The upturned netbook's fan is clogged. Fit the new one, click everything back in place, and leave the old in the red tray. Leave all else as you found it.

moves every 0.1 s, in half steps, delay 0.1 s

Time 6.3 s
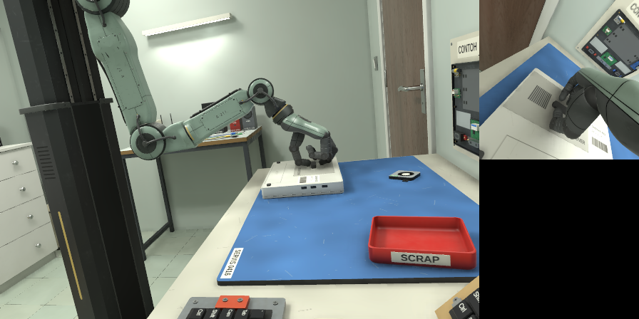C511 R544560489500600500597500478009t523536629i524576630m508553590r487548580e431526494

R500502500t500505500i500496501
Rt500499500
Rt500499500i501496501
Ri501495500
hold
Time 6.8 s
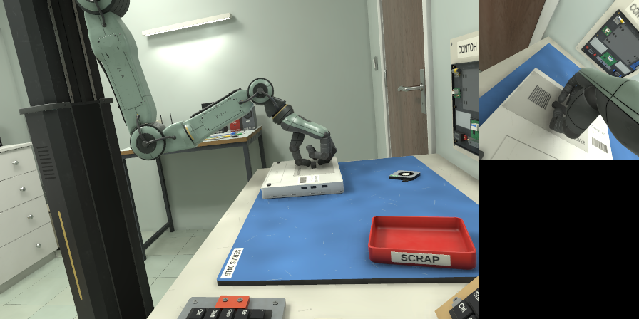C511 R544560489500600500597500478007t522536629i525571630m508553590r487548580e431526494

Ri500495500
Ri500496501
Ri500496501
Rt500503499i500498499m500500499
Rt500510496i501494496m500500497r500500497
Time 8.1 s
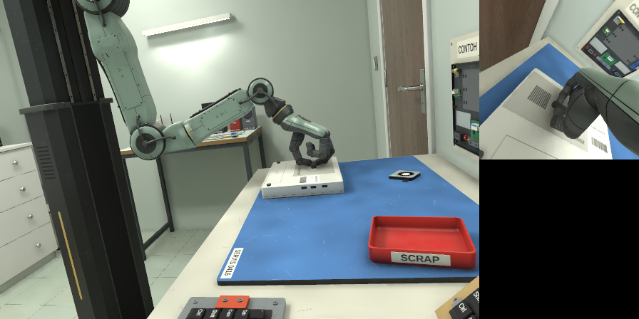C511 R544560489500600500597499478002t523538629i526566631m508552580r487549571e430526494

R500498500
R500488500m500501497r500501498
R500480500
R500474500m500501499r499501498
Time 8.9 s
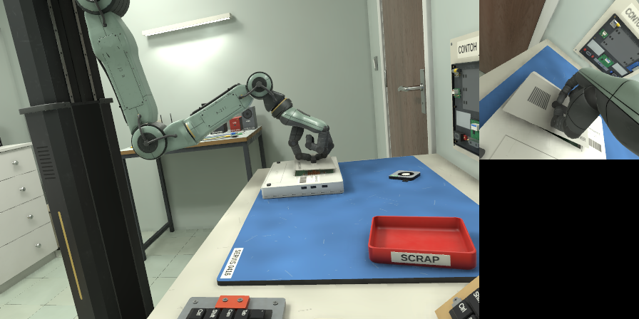C511 R544556489500600500597500478002t522539628i526567631m508554576r486551567e432526494

hold
R507488479
R515480454
R523486430500502500500
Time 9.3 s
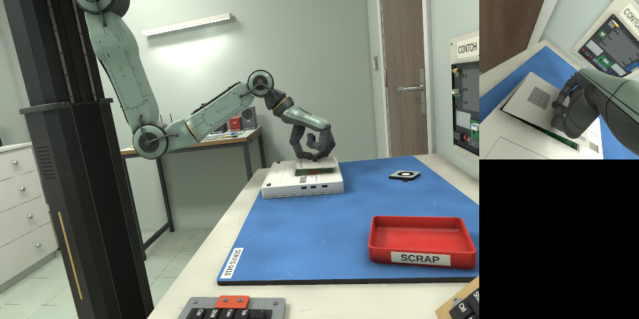C511 R546554484500600500597500478002t522539628i526567631m508554576r486551567e434525493

R529496411
R531500403500502500500
R534498402500504500500t503515493i503484489r500501500
R534498402
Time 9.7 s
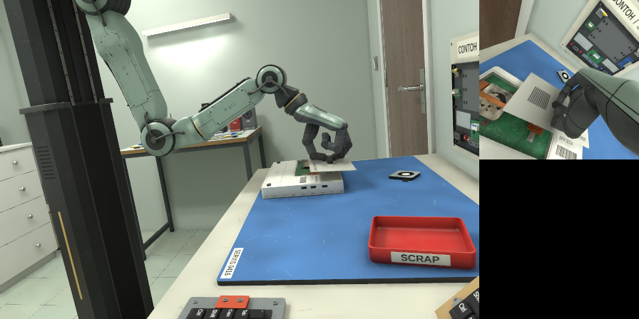C511 R552553463500600500597500476002t522539629i525567631m508554576r486551567e443523488

R532500401498504499500
R532500401
R531500403
R531506403500504500500
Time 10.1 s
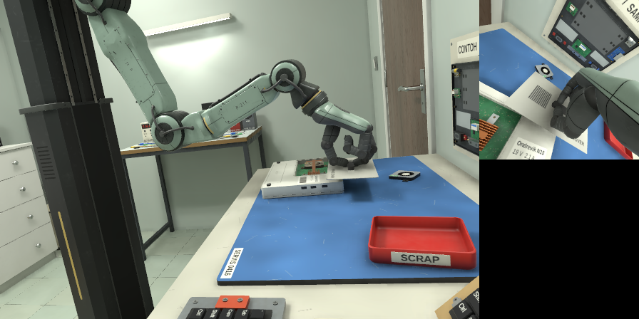C511 R559553444500600500597501474002t523539629i525566631m508554576r486552567e451520481

R532516407
R527538425
R517556447499502497500
R509552473
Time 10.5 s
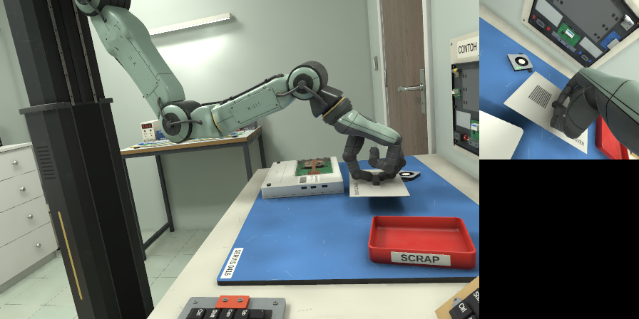C511 R565561424499600501596501472002t523539629i525566631m508554576r486552567e461513470

R502536494
R499520502
R499512504
hold
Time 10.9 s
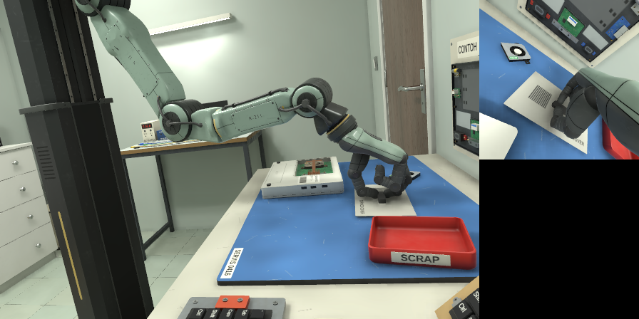C511 R565567423500600501596500472002t523539629i525566631m508554576r486552567e461513470

hold
R500500500
hold
Rt501512495i503487492
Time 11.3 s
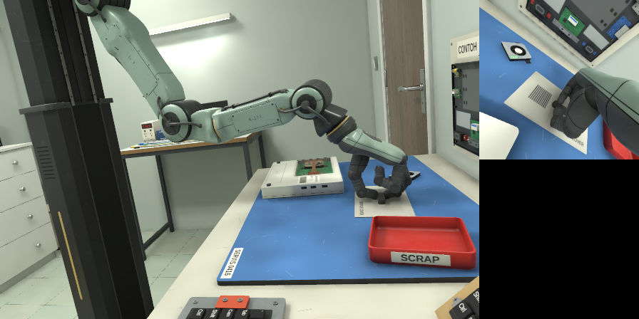C511 R565567423500600500596500472002t523539629i525566631m508554576r486552567e460514470

Rt500504499i501495498
Rt500499500i500501500
hold
Rt500499500
Ri500501500
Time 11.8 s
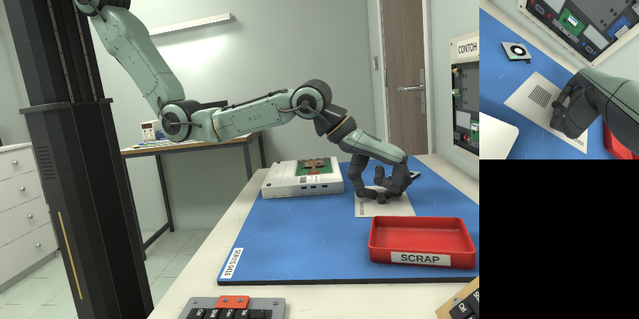C511 R565567423500600500596500472005t523537629i525568631m508554576r486552567e460514470

Rt500497500i499503500
Rt500493500i499509499m500499504r500498504
Rt499495499i498511499m500499507r501497507
Rt499499499i499507499m500500507r501497508
Rt500503500i500501500m500500507r500499507
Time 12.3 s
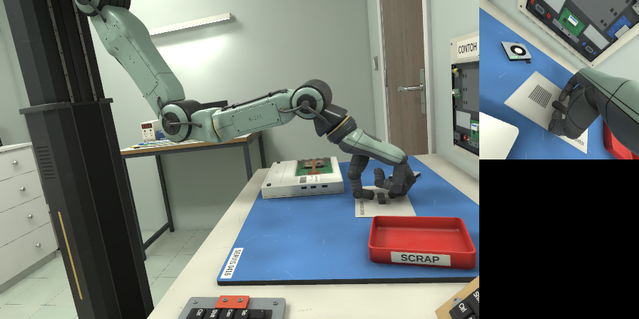C511 R565567423500600500596500472015t522531629i523578630m508553581r486549573e460514470

Rt500504500m500500507r500500505
Rr500500503
Rt500502500r500500502
hold
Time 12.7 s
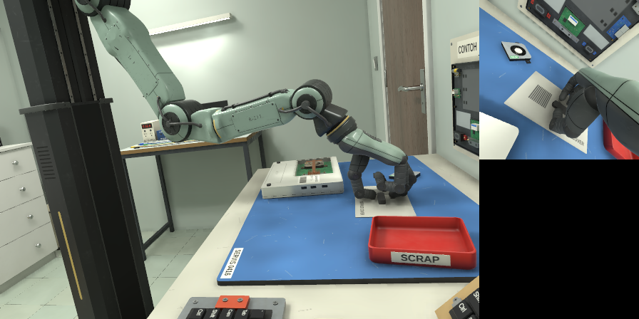C511 R565567423500600500596500472011t522535629i523577630m508553589r487548579e460514470

R500496500i500498500m500500501
R499476502t500503500i500497500
R498454508t500503499i500497499m499500500r500500499
R486450536498502499500t500500499i500499500r500500501
R476460568i500499500r500500501
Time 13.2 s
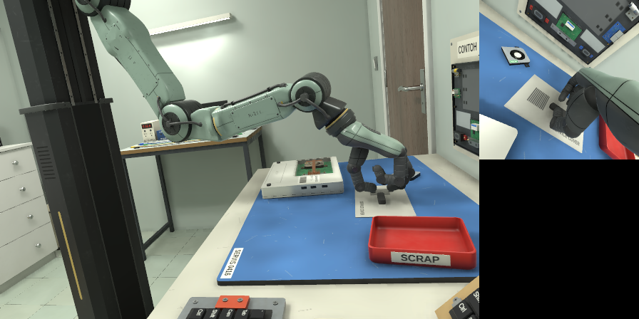C511 R565560425501600500596499472006t522538628i524575630m508553589r486549579e459515472

R468478586500502500500t500505498i501494498m500500498r500500498
R466492592500502500500t500500501i500499500m500500501r500500499
R465500594500502500500t500501500i500499500m500500501
R465502594501502498500t500499501i500503501r500500501
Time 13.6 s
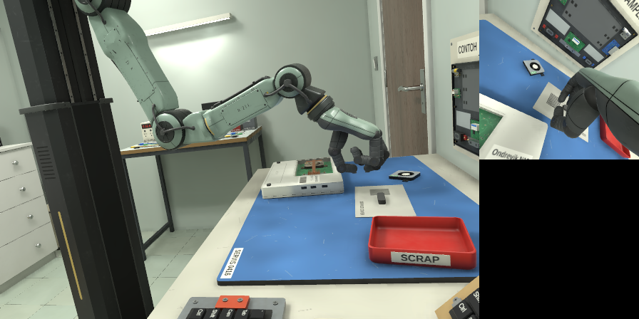C511 R558556444502600499595498470004t522539628i524572630m508552589r486548579e449521482

R465502594501502498500r500500501
R465502596500502500500
R465502596500502500500
R468502593502502501500
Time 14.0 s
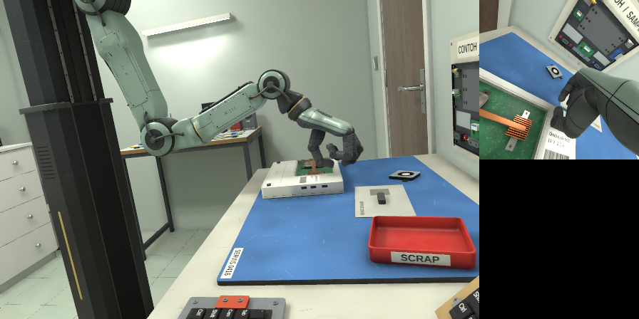C511 R551556465503600498595497468005t522539628i524574630m508553589r486548580e437525491

R470500587502502501500
R471500577500502500500
R480500555
R487500534
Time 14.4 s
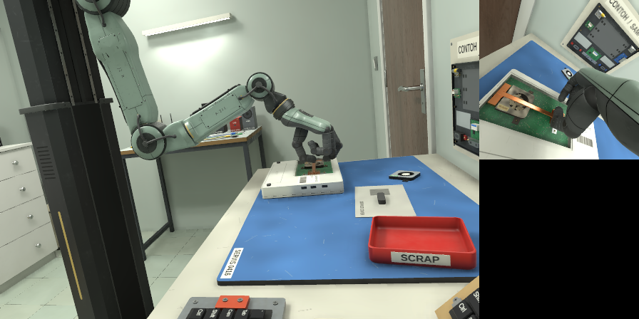C511 R544556483504600498594496466005t522539628i524574630m508553589r486548580e430526494

R494502517502500501500
R498502508
hold
R499500502
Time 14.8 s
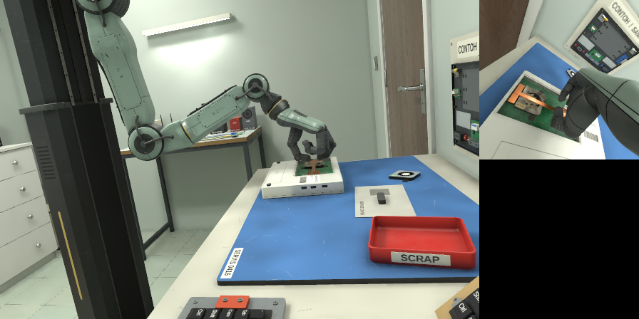C511 R543556486504600498594496466005t522539628i524574630m508553589r486548580e429526495

hold
hold
R500514500
R500526500
R498526499
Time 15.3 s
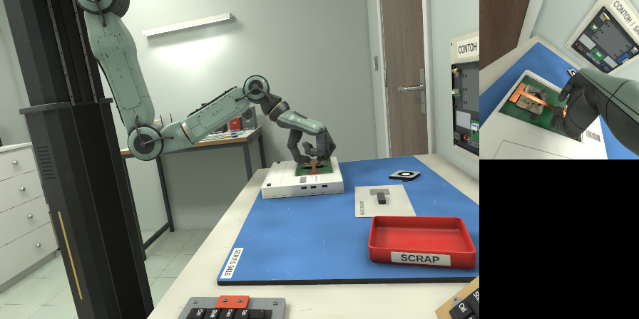C511 R543558487503600498594496466005t522539628i524574630m508553589r486548580e429526495

R500520500
R500514500
R500508500
hold
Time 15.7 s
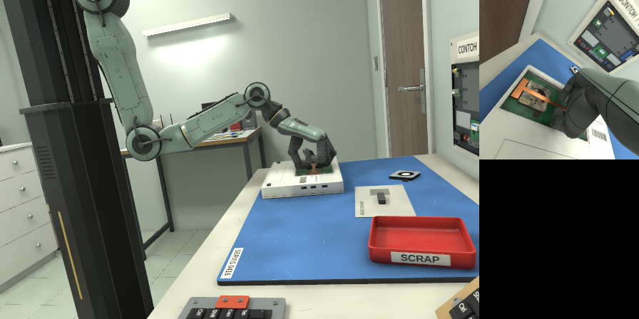C511 R543562487503600498594496466005t522539628i524574630m508553589r486548580e427526495

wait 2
Rt500503500i500497500
Rt500505500i500495500
hold
Rt500503500i500495500
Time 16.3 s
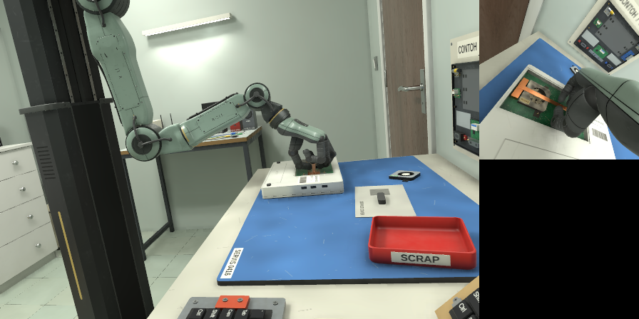C511 R543562487503600498594496466002t522541628i524572630m508553589r486548580e427526495

Rt500497500i501495500
Rt500497500i501495500
Rt500499500i500499500
Rt500505499i500497498m500500499r500500499
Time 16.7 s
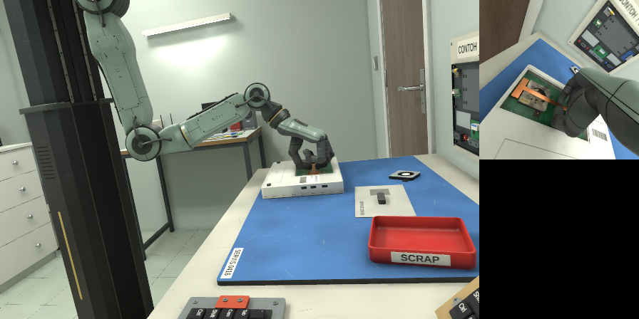C511 R543562487504600498594496466000t522541628i525567631m508552589r486548580e427526495

Rt501509497i501494496m500500496r500500496
Rt501508496
Rt501505497i501495497m500500496r500500496
Rt500503499i500497499m500500496r500500497
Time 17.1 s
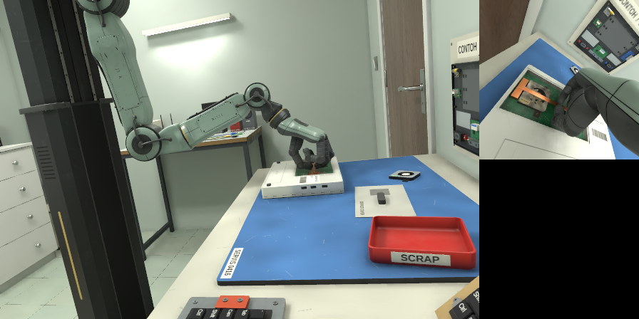C511 R543562487504600498594496466000t522544627i525566630m508553586r486549576e427526495

Rt500502500r500501497
hold
Rr500501500
R500498500m500500501r500500501
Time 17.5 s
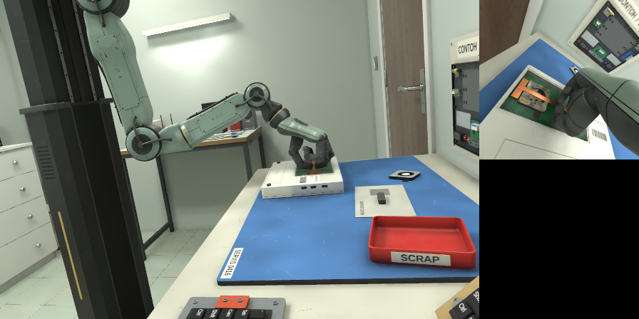C511 R543562487504600499594496466000t522544628i525565630m508553582r486550573e427526495

R500488500
R500480500
R498478499
R500484500
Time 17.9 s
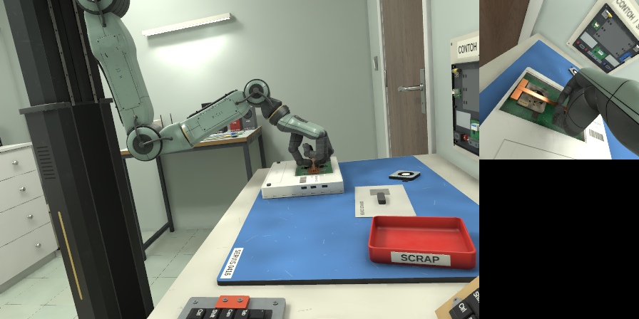C511 R543559487504600498594496466000t522544628i525566630m508553583r486549574e428526495

hold
hold
hold
R516478501
